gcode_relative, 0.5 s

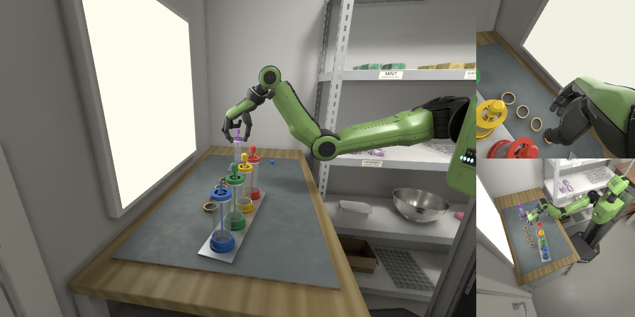R 674 -288 239, -5 -15 -99, 99 -10 -3, 31, tips 15 24 124, 24 70 125, 6 70 126, -10 40 67. Base. Camera 713 442 412, -5 -95 -32, -100 5 0

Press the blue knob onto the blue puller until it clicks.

G91 G1 X-41.3 Y-103.5 Z-40.9 A0.1 B2.7 C-18.9 S31.2
